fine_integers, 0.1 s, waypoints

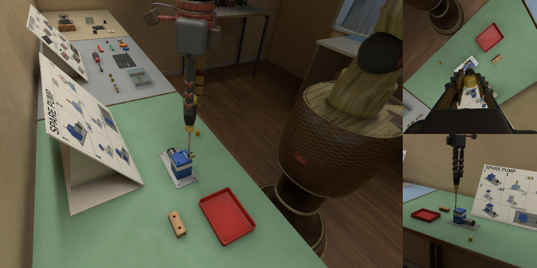R 620 -115 267, 1 -1 -100, 66 75 0, 31. Camera 835 240 533, -44 -62 -66, -85 53 6
62031,-11542,26717,11074,29298,-71,3089

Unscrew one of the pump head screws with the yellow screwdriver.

62051,-11551,26855,20736,23493,-123,19
